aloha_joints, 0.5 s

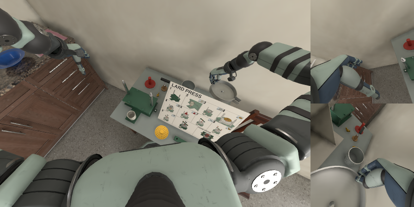R joints 135 64 27 91 46 -22 -99, 464 -427 209, -22 -17 -96, 77 57 -28, 0, tips 13 34 104, 18 43 105, 3 43 105, -10 38 103. L joints 146 48 54 112 65 -3 -29, 509 245 403, 1 1 -100, -100 0 -1, 81, tips 13 10 103, 18 -89 104, 3 -89 105, -11 -90 102. Torso joints 827. Base. Head -8 64. Camera 116 -10 738, 43 -6 -90, -14 -99 0
[2.556, 0.831, 0.939, 1.960, 1.140, -0.060, -0.503, 1.00, 0.013, 0.010, 0.103, 0.018, -0.089, 0.104, 0.003, -0.089, 0.105, -0.011, -0.090, 0.102, 2.354, 1.114, 0.463, 1.583, 0.808, -0.392, -1.733, 0.00, 0.013, 0.034, 0.104, 0.018, 0.043, 0.105, 0.003, 0.043, 0.105, -0.010, 0.038, 0.103, 0.827, 0.000, 0.000, 0.000, -0.140, 1.118]

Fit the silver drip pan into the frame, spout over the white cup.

[2.555, 0.832, 0.939, 1.959, 1.140, -0.060, -0.504, 1.00, 0.013, 0.010, 0.103, 0.018, -0.089, 0.104, 0.003, -0.089, 0.105, -0.011, -0.090, 0.102, 2.569, 1.039, 0.569, 1.655, 1.077, -0.395, -1.384, 0.00, 0.018, 0.069, 0.080, 0.016, 0.021, 0.091, 0.004, 0.030, 0.097, -0.010, 0.039, 0.103, 0.827, 0.000, 0.000, 0.000, -0.140, 1.117]
